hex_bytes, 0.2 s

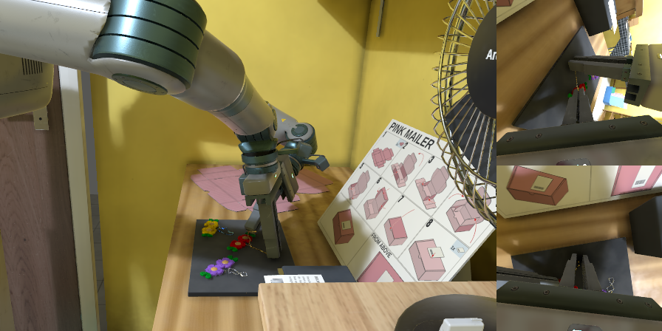R 71 393 714, 20 98 -5, -23 0 -97, 15. L 27 377 779, -45 59 -67, -33 -81 -49, 2. Base. Camera 416, 1 30 96, 100 -5 0

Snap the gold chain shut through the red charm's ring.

800800800800800800E35800800800800800800FFF800800800
